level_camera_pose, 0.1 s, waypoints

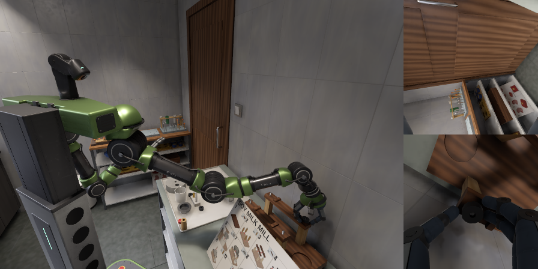R 443 635 625, 0 100 9, -89 -4 45, 32, tips 0 -25 145, 12 24 146, -12 24 147. L -304 614 1257, 66 33 67, -26 94 -20, 126, tips 0 103 127, 12 -102 129, -12 -102 129. Base. Camera 805, 0 36 93, 100 1 0
R611659406500600509411496545032t500500500i500500500m500500500 L424653564566533567474594480126t500500500i500500500m500500500 B500500500

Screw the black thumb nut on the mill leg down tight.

R611658407500600500424500565022t500505499i500496500m500494500 L424654564 B500501500
